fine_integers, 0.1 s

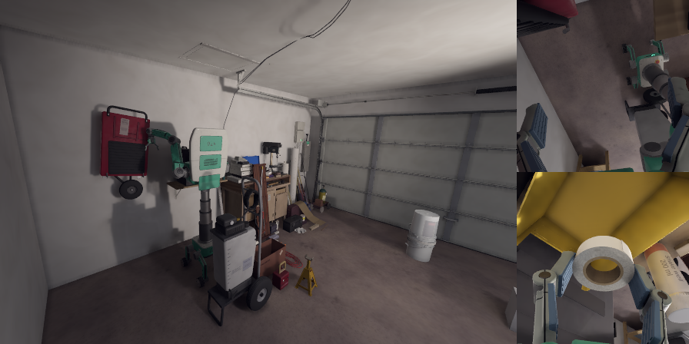R 643 -228 175, -13 17 -98, -82 -58 0, 60. L 480 402 480, 0 0 -100, 0 -100 0, 116. Base. Camera -1967 1043 711, 71 -68 -20, -69 -73 4
64315,-22817,17539,-26928,13957,2933,5956,48045,40168,48016,31414,7,-20,11600,0,0,0

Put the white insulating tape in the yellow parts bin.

66848,-24343,14442,-26698,14396,2748,5155,48093,40169,47987,31417,4,-35,11600,4,-7,1
